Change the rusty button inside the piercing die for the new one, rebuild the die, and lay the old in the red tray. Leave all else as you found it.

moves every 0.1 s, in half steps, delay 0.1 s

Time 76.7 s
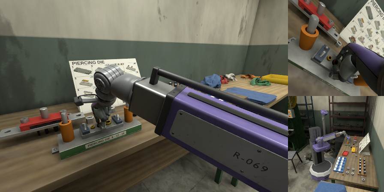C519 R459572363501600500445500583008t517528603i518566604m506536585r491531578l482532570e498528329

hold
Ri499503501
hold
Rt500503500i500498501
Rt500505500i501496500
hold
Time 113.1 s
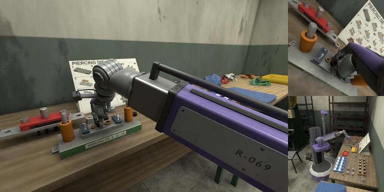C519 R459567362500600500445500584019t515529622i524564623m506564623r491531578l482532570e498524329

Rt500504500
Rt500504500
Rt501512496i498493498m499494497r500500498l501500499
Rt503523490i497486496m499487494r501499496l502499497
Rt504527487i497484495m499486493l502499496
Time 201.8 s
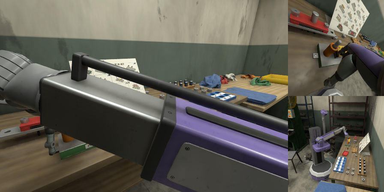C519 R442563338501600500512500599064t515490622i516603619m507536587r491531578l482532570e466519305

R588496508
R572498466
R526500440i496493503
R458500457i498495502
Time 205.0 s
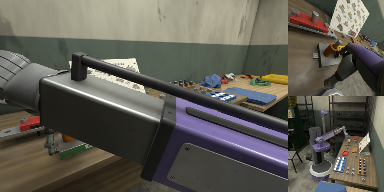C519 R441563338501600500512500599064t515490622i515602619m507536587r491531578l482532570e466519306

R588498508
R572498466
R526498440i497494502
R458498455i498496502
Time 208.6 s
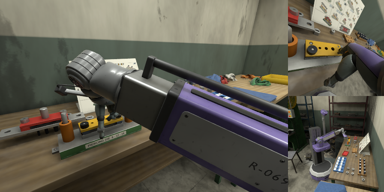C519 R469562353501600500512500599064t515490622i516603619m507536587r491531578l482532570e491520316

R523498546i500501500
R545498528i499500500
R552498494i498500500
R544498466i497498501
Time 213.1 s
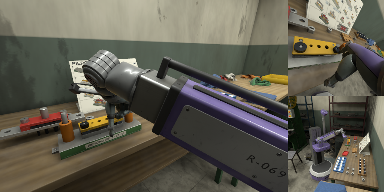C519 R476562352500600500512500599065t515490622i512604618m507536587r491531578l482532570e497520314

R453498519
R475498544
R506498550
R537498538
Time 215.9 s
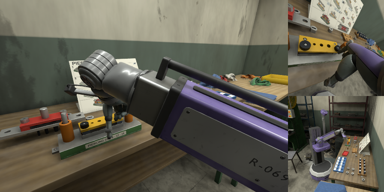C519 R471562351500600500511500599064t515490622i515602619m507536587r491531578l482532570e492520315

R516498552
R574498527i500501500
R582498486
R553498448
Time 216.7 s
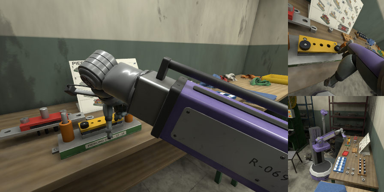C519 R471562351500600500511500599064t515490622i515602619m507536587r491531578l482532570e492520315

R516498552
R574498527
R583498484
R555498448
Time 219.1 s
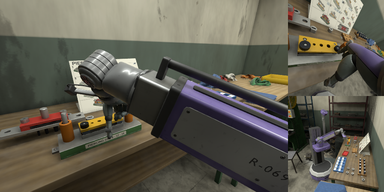C519 R471562351500600500511500599064t515490622i515602619m507536587r491531578l482532570e492520315

R516498552
R574498527i500501500
R586498501
R561498492
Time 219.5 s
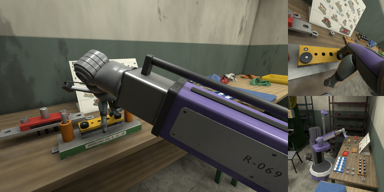C519 R475562359500600500511500599067t515490622i521608617m507536587r491531578l482532570e500520320

Ri497495502
Ri500499501
R500500500
hold
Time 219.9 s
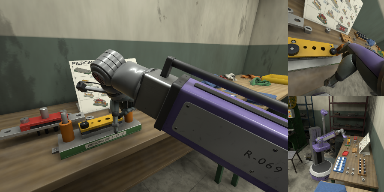C519 R480562358500600500511500599064t515490622i516603619m507536587r491531578l482532570e502520319

hold
R498498471
R488498447
R451498458
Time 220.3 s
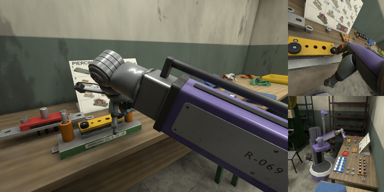C519 R479562353500600500511500599064t515490622i516603619m507536587r491531578l482532570e501520315

R420500494
R434500536
R480498557
R549498542
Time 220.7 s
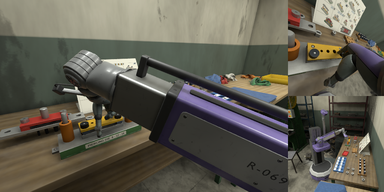C519 R468562356501600500511500599064t515490622i516603619m507536587r491531578l482532570e490520319

R586498509
R572498466
R526500440i495494502
R458500455i497495502
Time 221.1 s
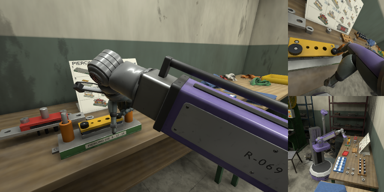C519 R479562353500600500511500599065t515490622i516604618m507536587r491531578l482532570e501520315

R418500492i499499501
R434498536
R482498558
R549498542
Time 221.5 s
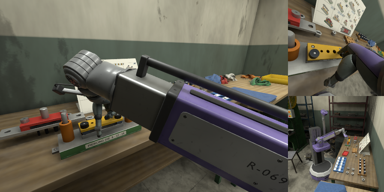C519 R468562357501600500511500599064t515490622i515603619m507536587r491531578l482532570e490520319

R587498512i500501500
R575498495
R542500492i495495502
hold
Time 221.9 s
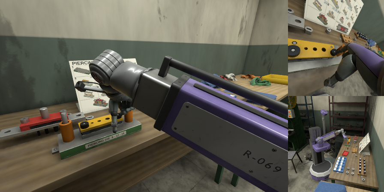C519 R480562358500600500511500599065t515490622i516604618m507536587r491531578l482532570e502520319

hold
hold
R498498469
R487498444
R450498455
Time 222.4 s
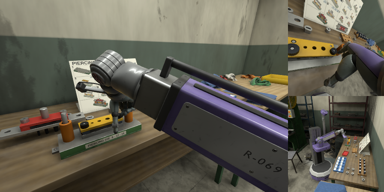C519 R479562355500600500511500599064t515490622i516603619m507536587r491531578l482532570e501520315

R418498493
R434498536
R482498558
R549498542
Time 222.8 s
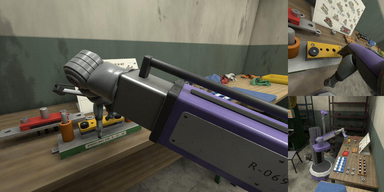C519 R467562355501600500511500599064t515490622i515603619m507536587r491531578l482532570e490520319

R586498507
R572498466
R528500440
R458500455500502500500i498495502
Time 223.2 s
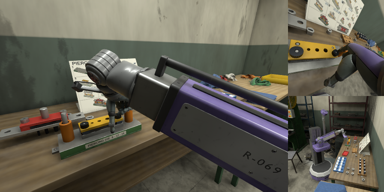C519 R479562355500600500511500599065t515490622i516605618m507536587r491531578l482532570e501520315

R418500492i500499501
R434500536
R482498558
R549498542
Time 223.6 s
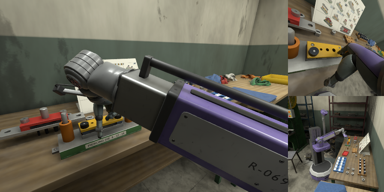C519 R467563355501600500512500599064t515490622i516603619m507536587r491531578l482532570e490520319

R586498507
R572498466
R528500440i494494502
R459500453i498495502
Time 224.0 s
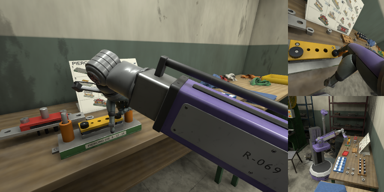C519 R479562355500600500511500599065t515490622i516605618m507536587r491531578l482532570e501520315

R418500490i499499501
R432498535
R482498558
R549498542i501501500
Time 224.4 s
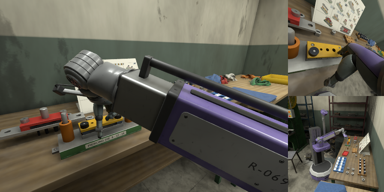C519 R467562355501600500512500599064t515490622i515602619m507536587r491531578l482532570e490520319

R587498512
R575498495
R542500492i494495502
hold
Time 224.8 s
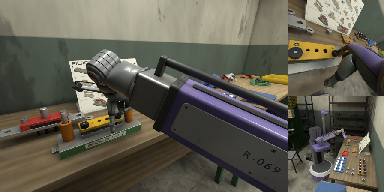C519 R479562358500600500511500599065t515490622i516604618m507536587r491531578l482532570e502520319

hold
hold
R495476503500498500500
R483458511500496500500
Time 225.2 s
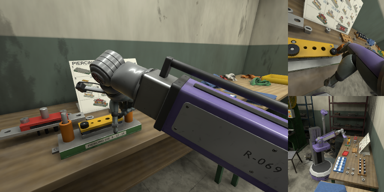C519 R479561358500600500511500599064t515490622i515603618m507536587r491531578l482532570e501519319

R454458525500488500500
R427472536500480500500
R410478541500474500500
R404478542502474500500
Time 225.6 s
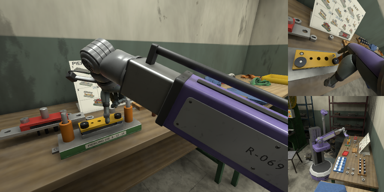C519 R467555364501600500500500600064t515490622i515603618m507536587r491531578l482532570e491513326

R401478537502472502500
R398480530502472502500
R398480522500472502500
R396480518500472502500
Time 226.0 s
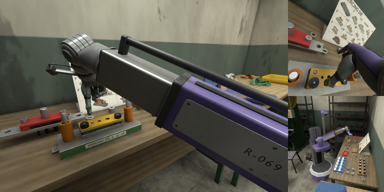C519 R447551370501600500481500598064t515490622i515603618m507536587r491531578l482532570e476509333

R396480510500472502500
R395478505502472502500
R393478497502472502500
R395480493500472502500
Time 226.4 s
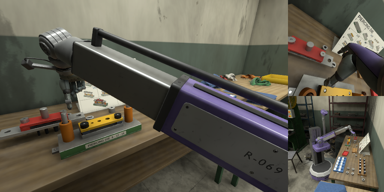C519 R426547372501600500464500593064t515490622i515603618m507536587r491531578l482532570e461505337

R398480488500474502500
R407482483500476502500
R424484483500480502500
R446488487500486502500
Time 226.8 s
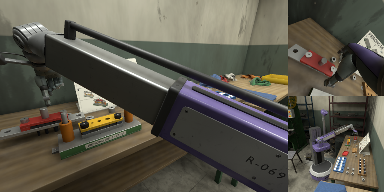C519 R407544369501600500449501586064t515490622i515603618m507536587r491531578l482532570e447501338

R471492492
hold
hold
hold
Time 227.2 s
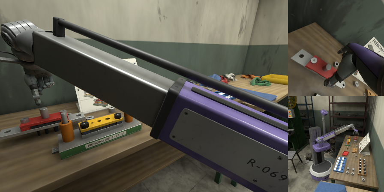C519 R403543368500600500447500585064t515490622i515603618m507536587r491531578l482532570e444501337

Ri501500500m500501500
Ri503500500m499506509
Ri506500501m498525528
Ri507500501m499547534
R502498500500498500500i505500500m501558523
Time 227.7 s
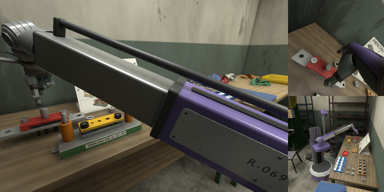C519 R403543368500600500447500585076t515490622i521603619m505560615r491531578l482532570e444501337

Rm502545508
hold
hold
hold
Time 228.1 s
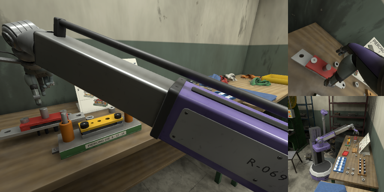C519 R403543368500600500446500584093t515490622i523603619m506604623r491531578l482532570e444501337

R502522500497500504500t500503500i500497501m500496500
R502546500494500507500t500507500i500494502m500492500
R502566500493500507500t500510500i500491503m500489500
R502570500t500509500i500491502m500495500
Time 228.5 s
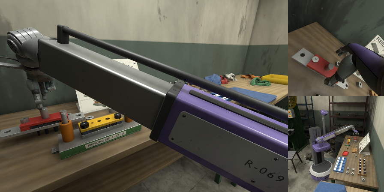C519 R403551368497600497446501584085t515497622i523598621m506597623r491531578l482532570e445507339

R504572501t500503500i500496501m500495500
R504568501t500501500i500501500m500499500
R504554501t500506500i500498501m500495500r500500499l501500500
R502542500t499500500i501500500m500499500r500501500l500501501
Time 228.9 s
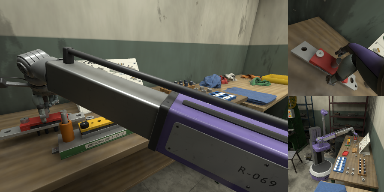C519 R403564368497600496446502584076t515502622i523594622m506593623r491531578l482532570e446519339

R502524500t500499500
Rt500499500i500499500
Rr500499500
Rl501500500
hold
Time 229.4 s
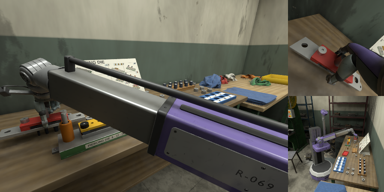C519 R403568368497600496446502584074t515503622i524592622m506592623r491531579l482533571e446522339

Rt500503500i500492501m500497500r500500499
Rt500504500i500490501m500495500
Rt500504500m500495500
Rt500503500i500496500m500495500
Rt500503500i500502500m500495500
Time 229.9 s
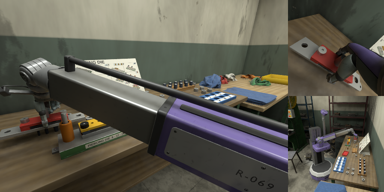C519 R403568368497600496446502584064t515506622i524583623m506587623r491531578l482532570e446522339

Rt500503500m500495500
Rt500504500m500495500
Rt500504500i500501500m500495500
Rt500504500i500501500m500495500
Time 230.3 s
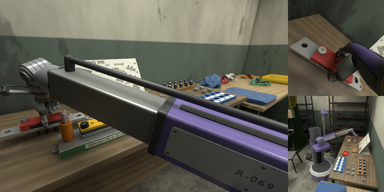C519 R403567368497600496446502584057t515511622i524585623m506581623r491531578l482532570e446522339

Rt500504500i500501500m500499500
Ri500501500
Rt500510498i499495500m500493498r500500499
Rt503534490i499482500m499480495r500499496l501499497
Rt506551476i498470497m499470489l501499496
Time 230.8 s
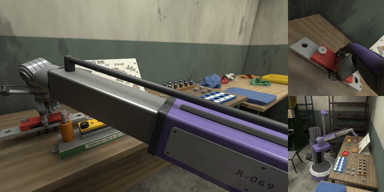C519 R403568368497600496446502584051t515515622i523583623m506579623r491531578l482532570e446522339

Rt507555471i498470495m499467486r500499496l502499496
Rt507555470i497470494r500499496l502500496
Rm498468487r500499496l502500496
Rt507555469m497469487r500499496l501499496
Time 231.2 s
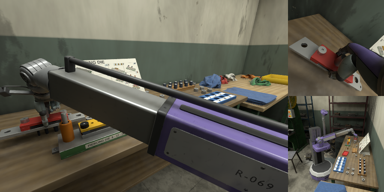C519 R403568369497600496446501584046t516517622i523579623m508576622r492530574l483531564e446522339

Ri498472495r500499496l500499496
Rr500499496l500499496
Rr500499496
Rr500499496l501501498
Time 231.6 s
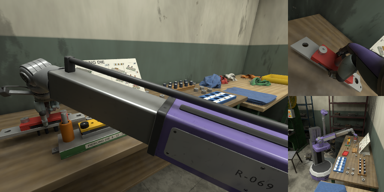C519 R403568368497600497446501584047t516517622i523580623m506577622r492528568l483530559e446522339

Rr500500496
hold
hold
Rr500500497
hold
R502494498
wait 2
R502488498
R502482498
R502476498
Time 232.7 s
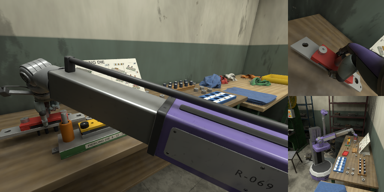C519 R403568368497600496446501584047t516516622i523580623m506577622r492528565l484531557e446522338

R502470500
R502460500
R504450499
R507444497
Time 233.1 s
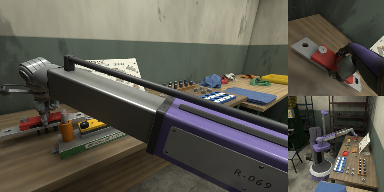C519 R403566368497600496446502584047t516516622i523580623m505577622r492528565l484531557e447519339

R513424498
R529424498
R548432495
R560452494
